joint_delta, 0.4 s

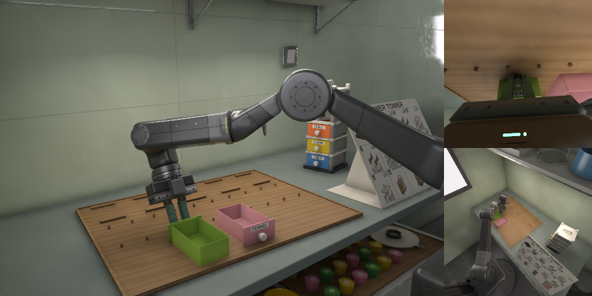R joints -42 72 25 19 102 -135, 554 454 26, -45 1 -89, -3 -100 0, 17. Torso joints 400. Base. Camera -129 837 410, 78 -58 -24, -60 -80 -3

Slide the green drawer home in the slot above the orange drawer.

R502484496504517507483 B500500500
